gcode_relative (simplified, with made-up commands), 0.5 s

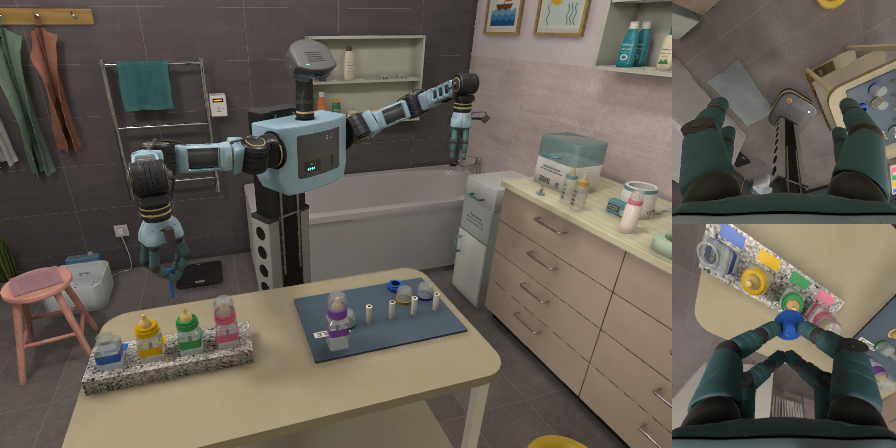R 288 -641 269, 1 1 -100, 1 100 1, 16, tips 19 -10 131, 19 22 131, -19 7 130, -19 -5 130. L 428 364 369, 0 0 -100, 52 -86 0, 112, tips 19 66 131, 19 -66 131, -19 -66 131, -19 66 131. Base. Camera 1104 -968 757, -62 66 -42, 73 69 0

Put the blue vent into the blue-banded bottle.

T1 G91 G1 X-58.1 Y-99.2 Z-35.6 A0.0 B0.0 C0.0 S1.7
T2 G91 G1 X0.1 Y-0.3 Z0.1
